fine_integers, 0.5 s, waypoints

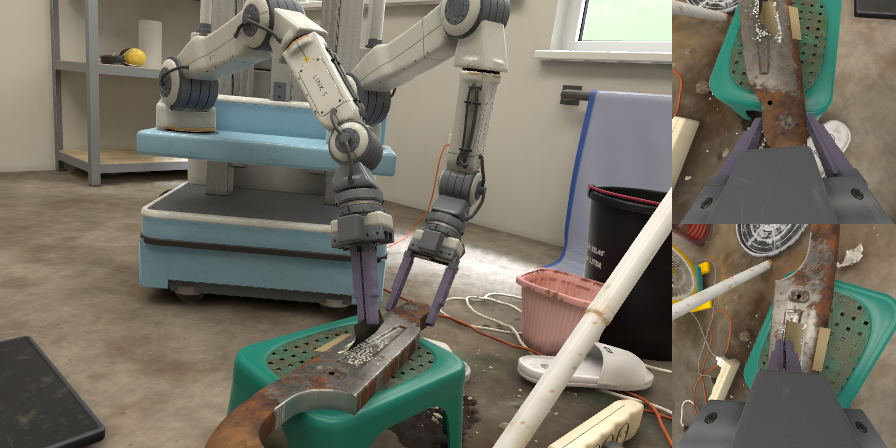R 803 205 216, 46 14 -88, -44 -82 -36, 2. L 645 290 163, 47 -32 -82, -55 -84 1, 63. Camera 1496 141 512, -97 1 -24, -1 100 9
80259,20458,21561,-27014,7673,-6037,159,64487,28957,16299,27171,-8049,8477,6292

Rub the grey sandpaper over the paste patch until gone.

80886,20712,18935,-26901,7608,-6077,372,64553,28852,16127,27123,-8132,8565,6008
